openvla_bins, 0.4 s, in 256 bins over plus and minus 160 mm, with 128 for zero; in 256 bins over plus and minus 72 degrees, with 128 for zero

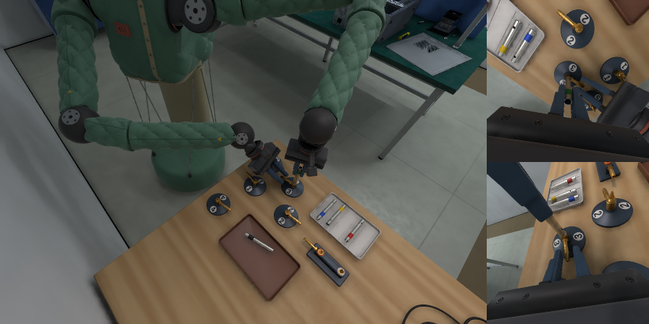R 136 52 824, 69 66 30, -59 75 -30, 21. L 176 31 749, -3 57 82, -95 -28 16, 12. Camera 735, 2 -57 -82

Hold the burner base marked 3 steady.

128 128 128 128 128 128 1 128 128 128 128 128 128 0
